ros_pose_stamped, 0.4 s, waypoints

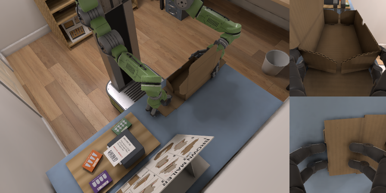R 523 -197 2, 0 16 -99, -2 99 16, 40, tips 18 -28 130, 18 28 131, -18 28 131, -18 -28 131. L 521 117 32, 2 -93 -37, -100 -2 -1, 126, tips 18 77 141, 18 -72 146, -18 -70 147, -18 75 145. Base. Camera 903 -532 939, -44 29 -85, 67 74 -9
right_pose: {position: {x: 0.5234, y: -0.1973, z: 0.0018}, orientation: {x: -0.009, y: 0.997, z: 0.078, w: 0.002}}
right_gripper: {position: 0.0401}
right_thumb: {thumb_x: 0.0183, thumb_y: -0.0283, thumb_z: 0.1305}
right_index: {index_x: 0.0184, index_y: 0.0278, index_z: 0.1307}
right_middle: {middle_x: -0.0184, middle_y: 0.0277, middle_z: 0.1306}
right_ring: {ring_x: -0.0184, ring_y: -0.0282, ring_z: 0.1307}
left_pose: {position: {x: 0.5214, y: 0.1173, z: 0.0318}, orientation: {x: 0.591, y: -0.581, z: 0.401, w: 0.390}}
left_gripper: {position: 0.1261}
left_thumb: {thumb_x: 0.0184, thumb_y: 0.0775, thumb_z: 0.1408}
left_index: {index_x: 0.0184, index_y: -0.0719, index_z: 0.1458}
left_middle: {middle_x: -0.0184, middle_y: -0.0704, middle_z: 0.1467}
left_ring: {ring_x: -0.0184, ring_y: 0.0754, ring_z: 0.1446}
base: {forward: 0.0000, left: 0.0000, turn_left: 0.000}

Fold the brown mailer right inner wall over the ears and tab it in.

right_pose: {position: {x: 0.5224, y: -0.1859, z: -0.0003}, orientation: {x: -0.009, y: 0.997, z: 0.080, w: 0.001}}
right_gripper: {position: 0.0405}
right_thumb: {thumb_x: 0.0183, thumb_y: -0.0279, thumb_z: 0.1308}
right_index: {index_x: 0.0184, index_y: 0.0279, index_z: 0.1306}
right_middle: {middle_x: -0.0184, middle_y: 0.0276, middle_z: 0.1305}
right_ring: {ring_x: -0.0184, ring_y: -0.0283, ring_z: 0.1308}
left_pose: {position: {x: 0.5204, y: 0.1156, z: 0.0288}, orientation: {x: 0.590, y: -0.581, z: 0.399, w: 0.393}}
left_gripper: {position: 0.1185}
left_thumb: {thumb_x: 0.0184, thumb_y: 0.0781, thumb_z: 0.1404}
left_index: {index_x: 0.0184, index_y: -0.0673, index_z: 0.1473}
left_middle: {middle_x: -0.0184, middle_y: -0.0432, middle_z: 0.1518}
left_ring: {ring_x: -0.0184, ring_y: 0.0444, ring_z: 0.1513}
base: {forward: 0.0002, left: 0.0000, turn_left: 0.000}
